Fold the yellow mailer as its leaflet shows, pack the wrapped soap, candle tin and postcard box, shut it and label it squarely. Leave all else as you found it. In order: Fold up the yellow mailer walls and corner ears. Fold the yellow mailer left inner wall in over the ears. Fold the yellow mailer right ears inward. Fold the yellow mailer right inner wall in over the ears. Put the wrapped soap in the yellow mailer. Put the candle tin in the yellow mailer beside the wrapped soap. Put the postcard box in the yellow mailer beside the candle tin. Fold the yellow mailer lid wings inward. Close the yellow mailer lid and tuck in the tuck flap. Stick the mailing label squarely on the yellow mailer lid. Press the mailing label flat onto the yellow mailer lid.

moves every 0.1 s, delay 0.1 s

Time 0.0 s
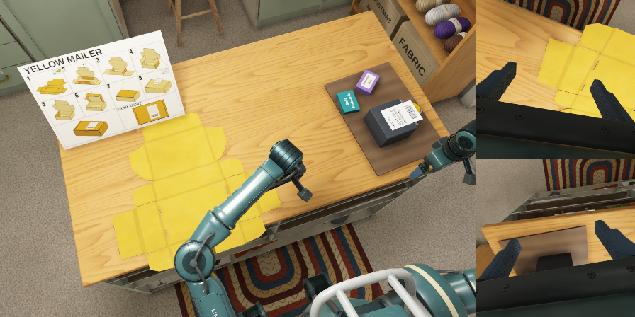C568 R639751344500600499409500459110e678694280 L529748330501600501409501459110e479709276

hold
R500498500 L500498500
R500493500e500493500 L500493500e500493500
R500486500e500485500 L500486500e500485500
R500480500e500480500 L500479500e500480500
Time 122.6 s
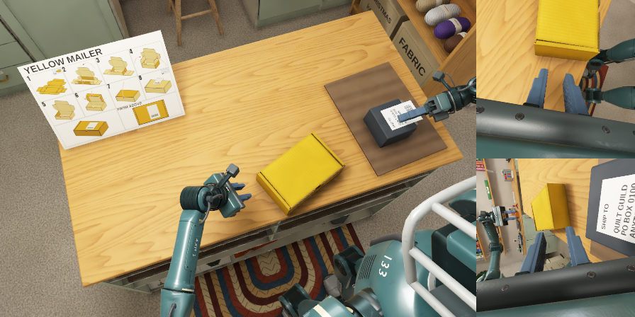C568 R627748386412543482537588530030e709693336 L507750326551580532553500415024e471709232

R547519531489505503500 L498490471494499509500
R546528530493503502500 L498489471494499509500
R541531527496501501500 L498489473494499509500
R524522515 L499493483496500506500
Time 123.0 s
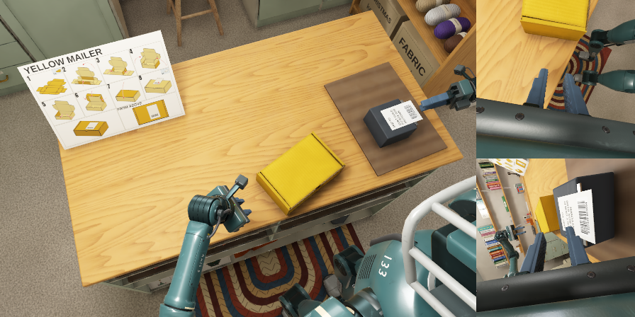C568 R650759402409537483534593515030e704705343 L506745311536590524555500417024e470704225

R506509504
hold
hold
hold
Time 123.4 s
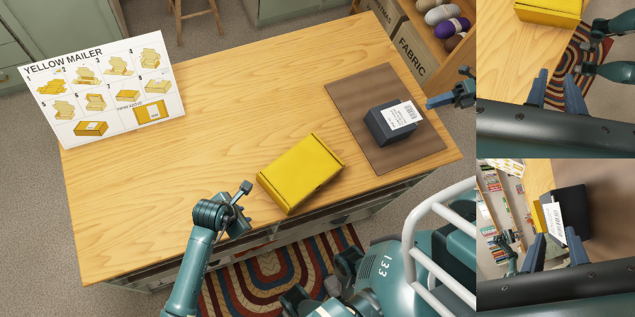C568 R652761403409537482535593514030e702707345 L506744310535591523555500416024e470704224

hold
R501504499
R500508499
R491510497
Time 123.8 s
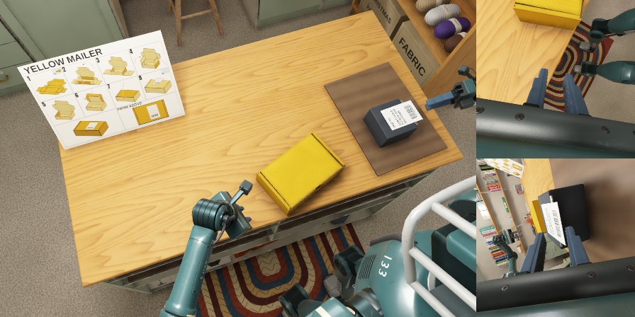C568 R652763402409537482535593514030e702708345 L506744310535591523555500416024e470704225

R481511496
R479509496
R483507497
R490504498
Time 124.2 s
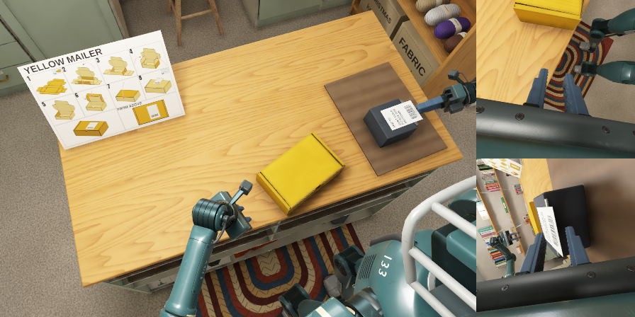C568 R644767401409537482535593514030e702709345 L506744310535591523555500416024e470704225

hold
hold
hold
R500500500500500500470
hold
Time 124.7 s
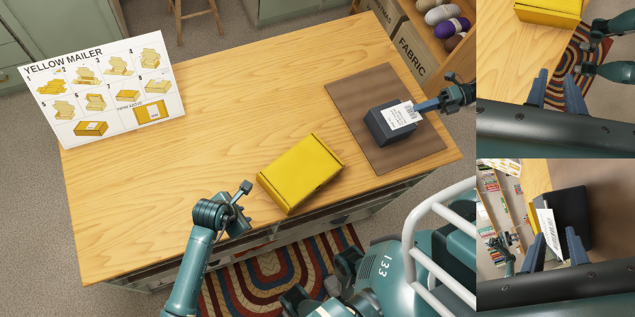C568 R644767400409537482535593514029e702709345 L506744310535591523555500416024e470704225

hold
hold
hold
hold
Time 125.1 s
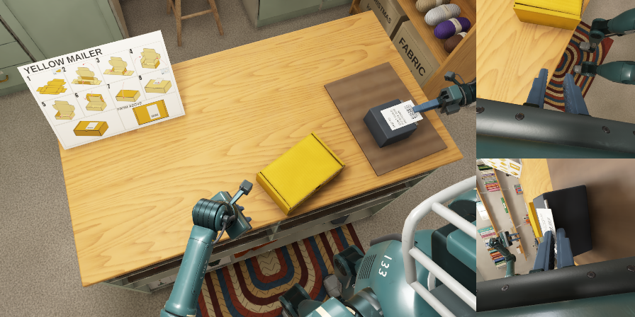C568 R644766400408536482534593514004e702709345 L506744310535591523555500416024e470704225

R500503500500500499500 L500501500
R500499500
R500493500
R501487500500500501500
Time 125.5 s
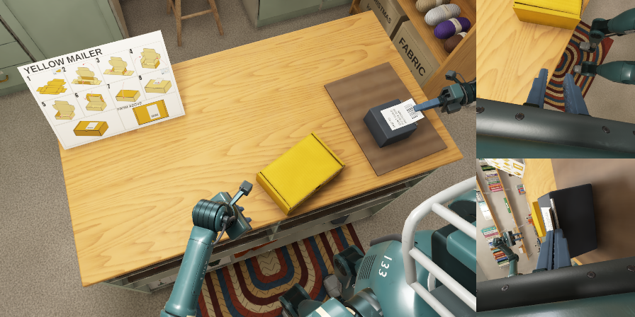C568 R643764400408536482534593513000e702708344 L506745310535591523555500416024e470704224

R501480500498500506500
R501477500497499510500
R500475500496499512500
R500474500496500510500
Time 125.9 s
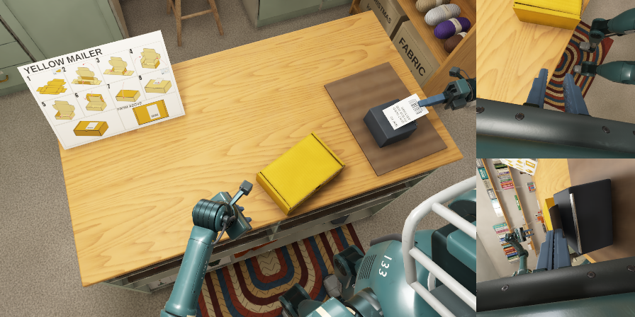C568 R644755401405523480522597509000e703707344 L506744310535591523555500416024e470704224

R500476500497500506500
R500485500499500503500
hold
hold
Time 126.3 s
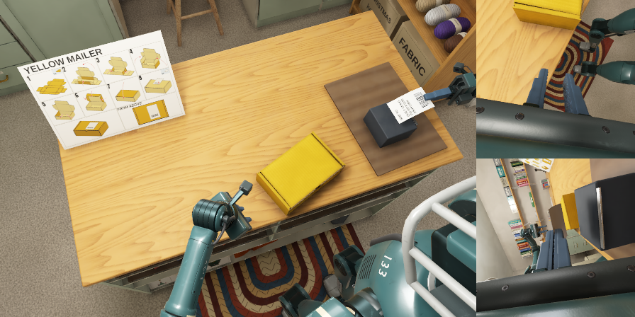C568 R644748401403517480516599506000e703705344 L506744310535591523555500416024e470704224

hold
B500500499
B499502495
B496504486
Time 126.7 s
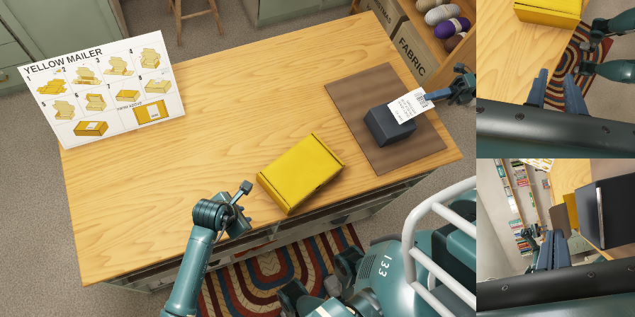C568 R645748400403517481516599506000e704705343 L507744311535591523554500416024e470704225

B493508476
B491511467
B490514458
B488516450
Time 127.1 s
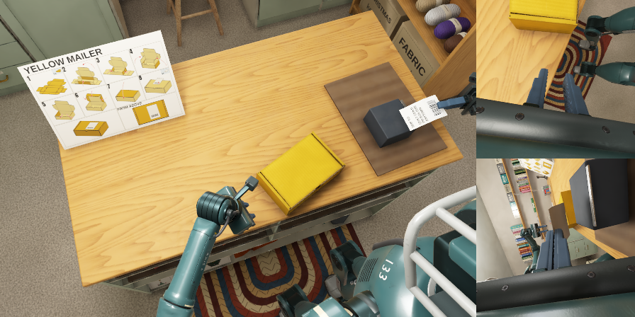C568 R659748388402517492517599504000e710705327 L511744315538591519544500410024e466704232

B486518443
B484520437
B483522431
B483524427
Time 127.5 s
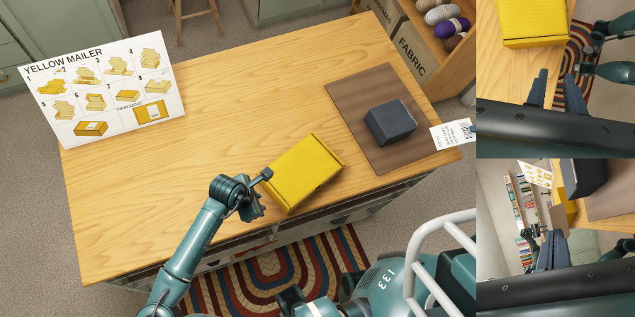C568 R677748367402517509517599502000e718705295 L520744320540591512528500404024e461704248

B482526422
B481526421
B481526419
B481527419
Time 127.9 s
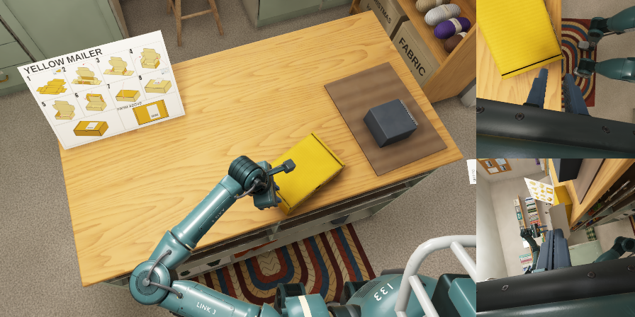C568 R697748333407517532517599497000e719705254 L532744325542591502505500400024e458704269

B481526421
B481525424
B482524426
B484522431
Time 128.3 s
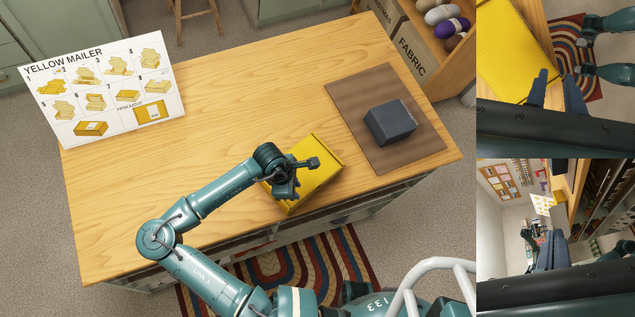C568 R708748296417517553516599494000e711705213 L546744326541591492481500402024e460704290

B485521436
B486519443
B487516451
B490513459
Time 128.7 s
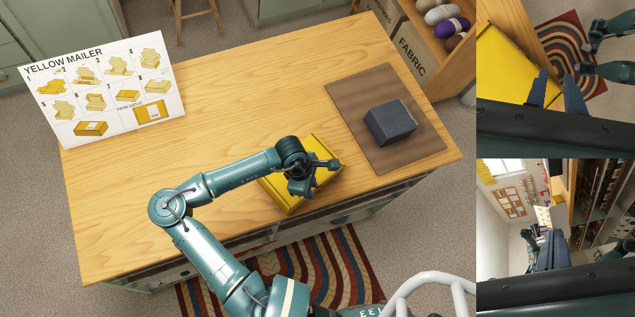C568 R709748265429517568514599491000e698705185 L556744325539591484463500407024e465704305

B492510467
B494507475
B496504485
hold
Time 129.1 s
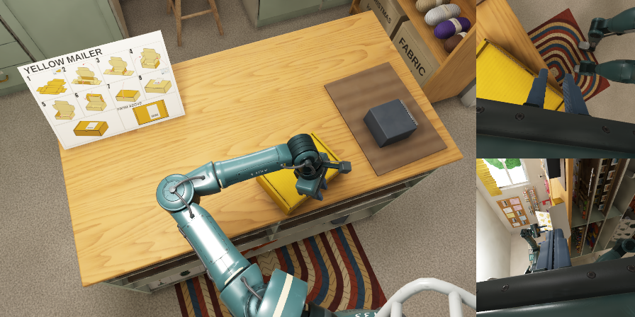C568 R709748254433517572514599490000e691705174 L560744325538591482457500410024e469704311

hold
R497501503 L500500501500499500500 B500500500
R478502514500501500500 L496501504499493502500
R459502526500502500500 L493501507498486505500
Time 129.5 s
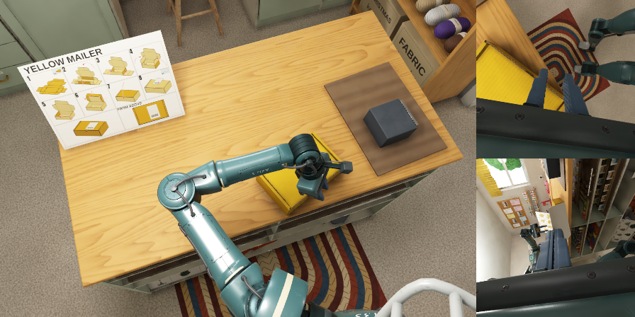C568 R703749258434517573514599490000e691704172 L559745326537591483463498407024e468704311

R449503532500503500500 L491502509498483506500
R448504533499503500500 L491502509499483505500
R448504533499503500500 L491502509499483505500
R449504533500503500500 L491501509499483505500
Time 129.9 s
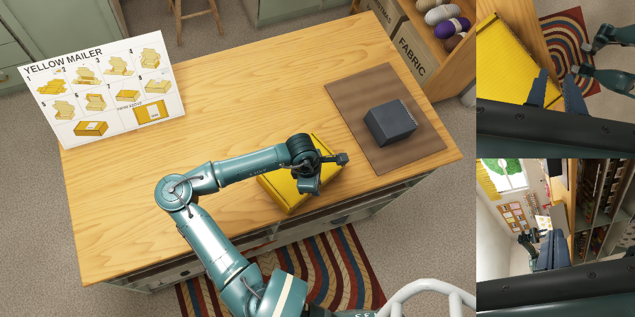C568 R683749270436517575514598489000e690701170 L556745329534594490486494401024e467703310

R448504533500503500500 L491502510499482504500
R448504533 L491502509499482504500
R448504533500502500500 L490502509499483504500
R449504533500503500500 L491501509499483504500
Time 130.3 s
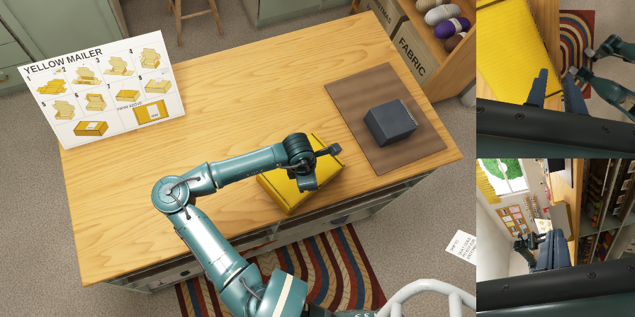C568 R657751286440517578513598489000e691707174 L551746334529596497516492402024e465702309

R447504533499503500500 L491501509500482503500
R448504533499503500500 L491502508500482503500
R448503534500503500500 L491502509500482503500
R449504533500503500500 L491502510500483502500
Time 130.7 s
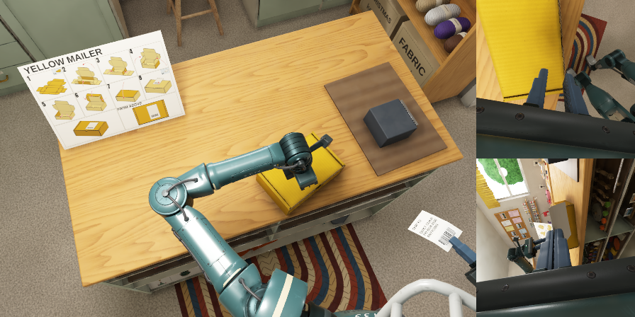C568 R637752299443517580513598488000e691720186 L548747337526597503539493408024e464702308

R449503533500503500500 L491501510501483502500
R448503533 L491501509501482502500
R448504533500502500500 L491502508501482502500
R449504533500503500500e483524553 L491502508501482501500
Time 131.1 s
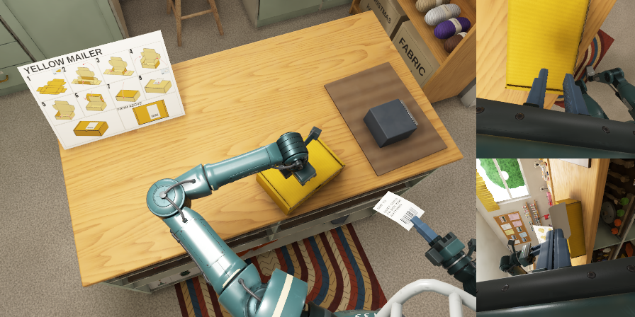C568 R615753313445517582512599488000e689730207 L544747341521597510563495422024e463702307

R448504533500503499500e476525553 L491501509501482501500
R448505533499503499500 L491501509501482501500
R449504533 L491502509501483500500
R449504533500502500500 L490502509501483500500
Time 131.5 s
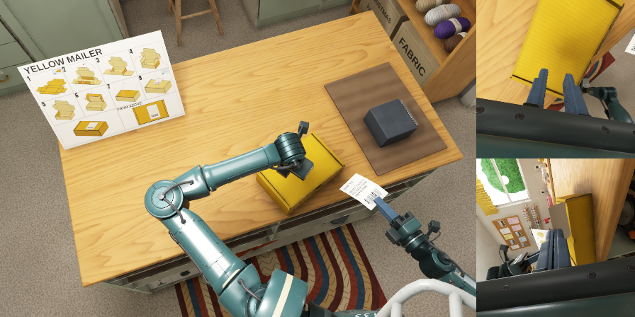C568 R592754327448517584512598487000e677740230 L540748345517597517581496442024e462702306

R448504533500503500500 L491501510502482500500
R448503533500503500500 L492501509502482499500
R448503533500503500500 L491501508502482499500e496497497
R452503531500503500500 L491501508502484499500e498496498
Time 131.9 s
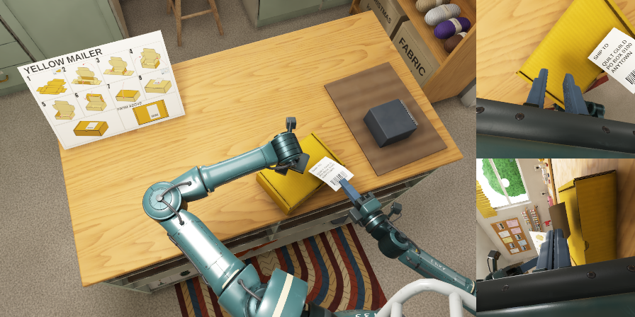C568 R569755341452517586511599487000e656746247 L536749349512597523594496466024e461701305

R471502519 L495500505502490499500
R490501507
R500501501
hold
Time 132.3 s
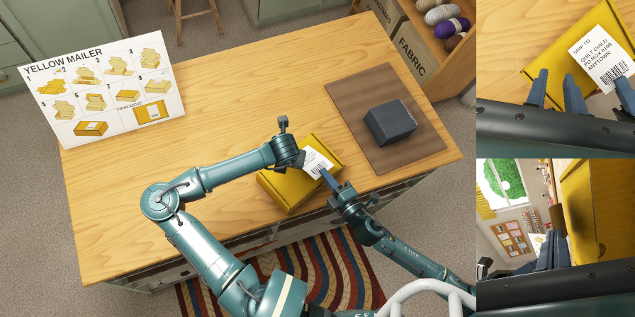C568 R562756346453517587510599486000e648747252 L535748350511596526597496475024e461701304

hold
hold
R498500501 L506504508499487501500
R495499501 L511509516499475502500
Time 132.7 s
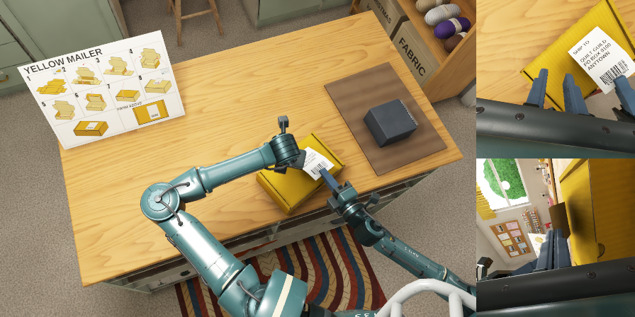C568 R561756346453517587510599486000e648747252 L535749352508596526598496482024e463701306

R495499502 L513511518500470502500
R495500502 L512510517500470501500
R496507500 L512509517500470501500
R499515500 L512509518500470501500
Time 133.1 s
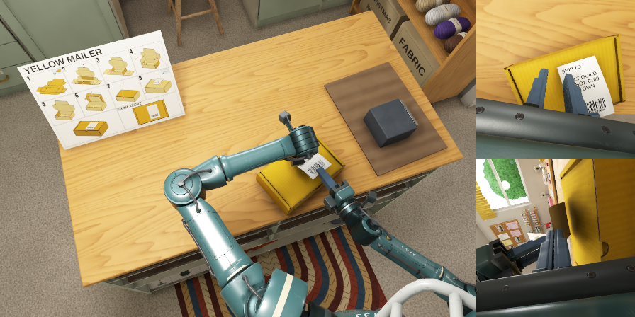C568 R559757346453517587510599486000e645748252 L541754359495597525596498527024e475704315

R501516500 L513510518500469502500
R500512499 L513511515500472502500
R500508499 L510517510500483501500
R499503500 L505523505500494500500e509504503
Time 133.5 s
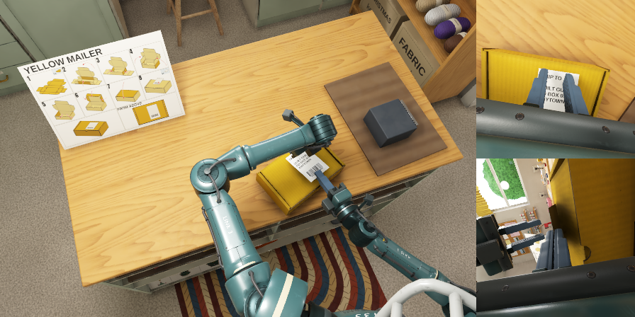C568 R559762346453517587510599486000e644751250 L546761366484597520579501562024e488708321

L502521502e504504501
L502515502
R501500500 L502512501
L500509500
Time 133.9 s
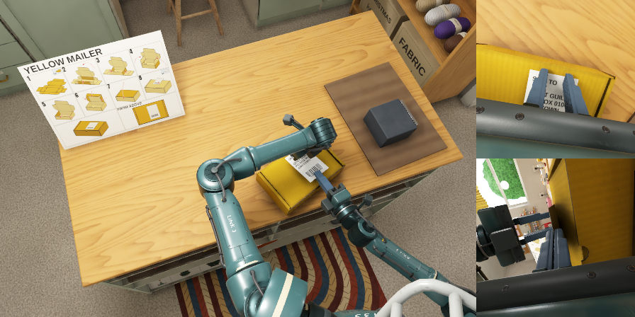C568 R559762346453517587510599486000e643751250 L547767367484597520579500562024e489710321

L499505500
hold
hold
hold
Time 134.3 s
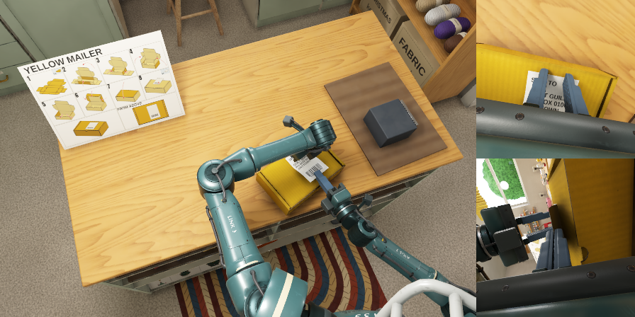C568 R559763347453517587510598486000e643751250 L547768367484597520579500562024e489710321

R500500500500500500500
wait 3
R500500500500500500514
hold
hold
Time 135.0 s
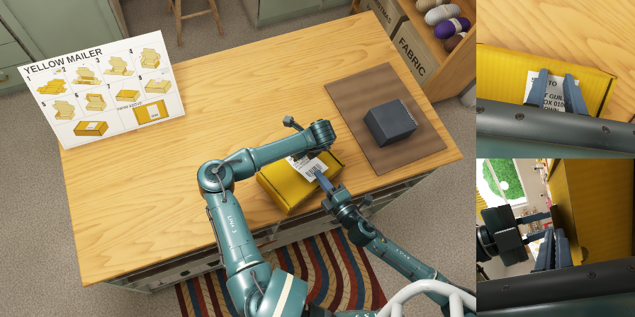C568 R559762346453517587510598486014e643751250 L547768367484597520579500562024e489710321

hold
R502500497500500499500
R509497488498500497500
R514495480496500496500
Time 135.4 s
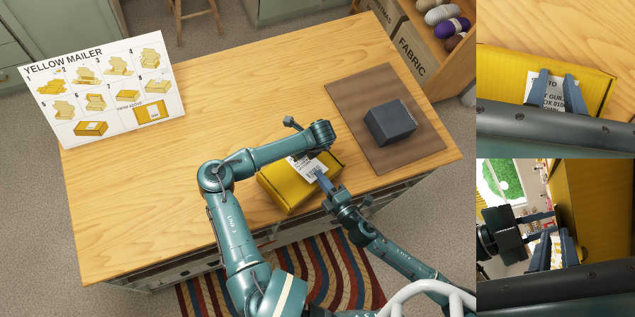C568 R560762344454519587512598485014e646750250 L547768367485597520579500562024e489710321

R516496478495501497500
R512502482496500497500
R506513491498500498500
R501521500
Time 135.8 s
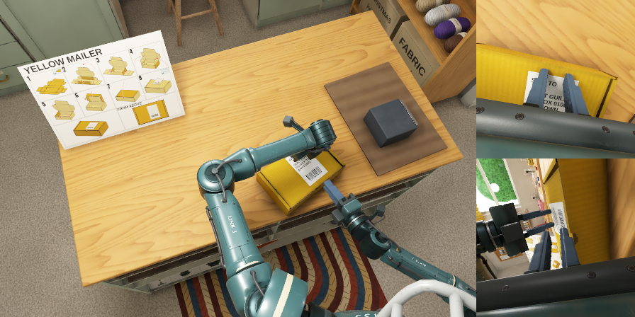C568 R566763337455525586516597480014e654748247 L547768367484597520579500562024e489710321

R497522505
R497516506 L500503498
R498508503 L504503494
L508504489
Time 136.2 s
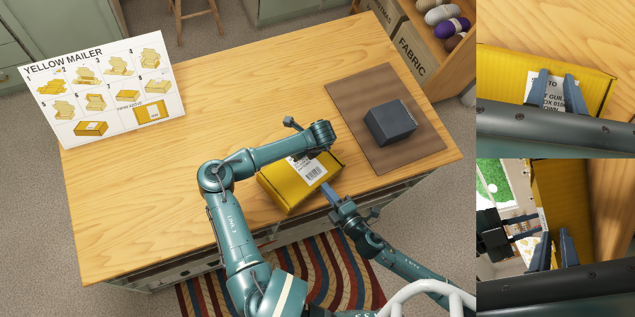C568 R565770338455525586516597480014e651751246 L548768365484596521578500562024e489710321

L510504486
L510504486
L511504486
L511504486
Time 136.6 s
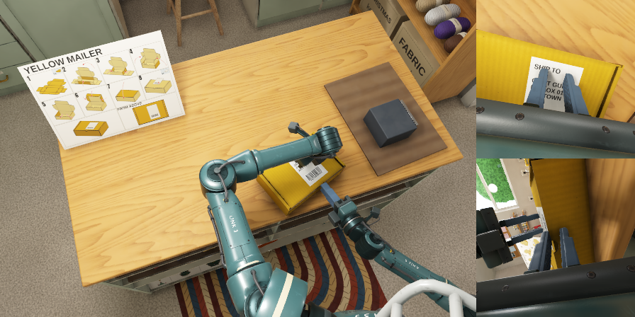C568 R565770338455525586516597480014e651752246 L551768361483596521578500562024e491711322

L511504485
R500501502 L510504486
L510504486
L509504487
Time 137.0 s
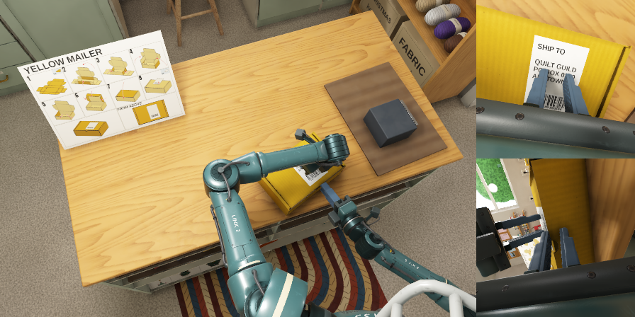C568 R565770338455525586516597480015e651752246 L556768356484596521578500562024e493711322

L510504486
L510504486
L511504486
L510504487
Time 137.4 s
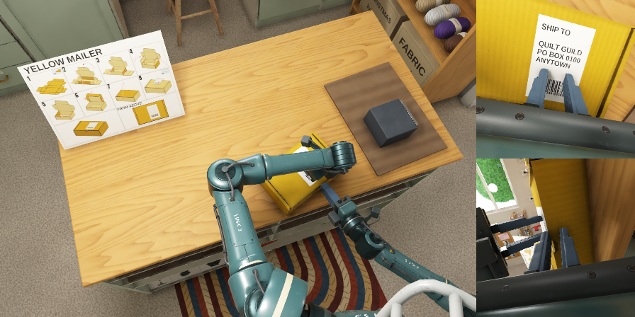C568 R565770338455525586516597480014e651752246 L559768351484596521578500562024e495712323

L511504486
L509503488
L506503492
L502503496
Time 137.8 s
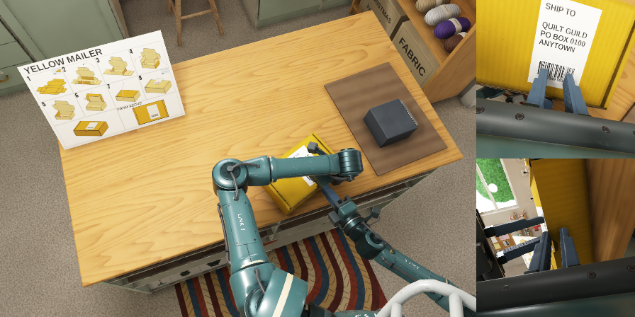C568 R565770338455525586516597480014e651752246 L563768347484596521578500562024e497713323

hold
hold
R503497494500500500526 L500491499499500500516
R507492489 L498480498
R512487492 L489474495
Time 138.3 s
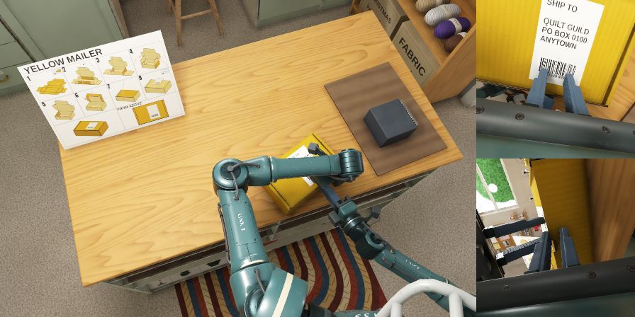C568 R566768336455525586516597480025e653751244 L563764346484597520578500562038e497711324

R516485501 L477477489
R519483510 L469479485
R521481516 L466481483
R523481517 L465481483
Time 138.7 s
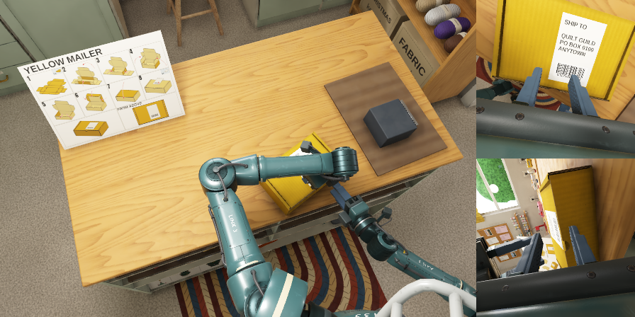C568 R574761339455525586516597480040e660744246 L551755340484597520578500562040e485707320

R523481518 L463480482
R523481518 L463480482
R521481516 L466482483
R514489510 L479489490
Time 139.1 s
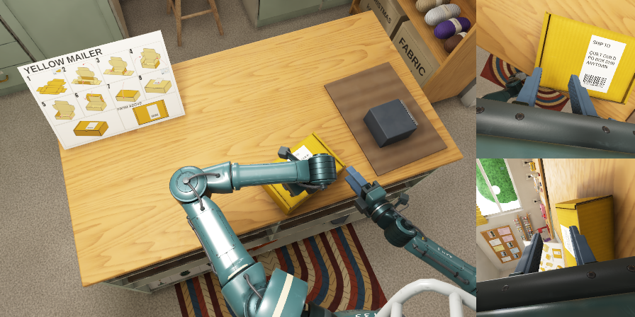C568 R584753347455525585516597480040e666734249 L535746332484597521578499562040e470703312

hold
hold
R500499500
hold
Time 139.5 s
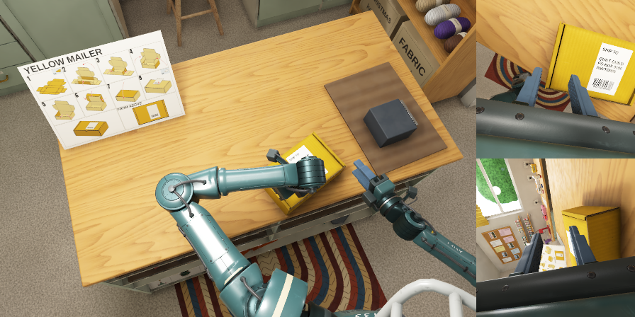C568 R585752348455526585516597480040e667733250 L533746331484597520578500562040e468703311

hold
L500500500
hold
hold
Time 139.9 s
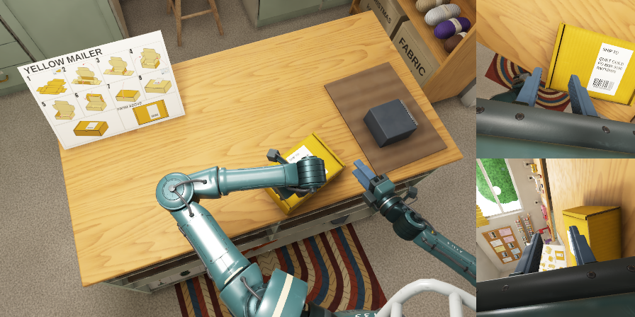C568 R585752348455525585516597480040e667733250 L533746331484597520578500562040e468703311

hold
hold
hold
hold
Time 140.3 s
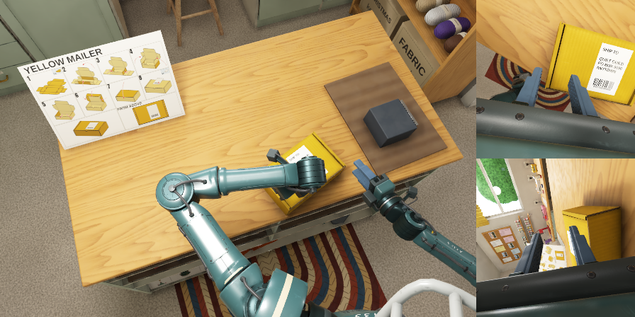C568 R585752348455525585516597480040e667733250 L533745331484597520578500562040e468703311

hold
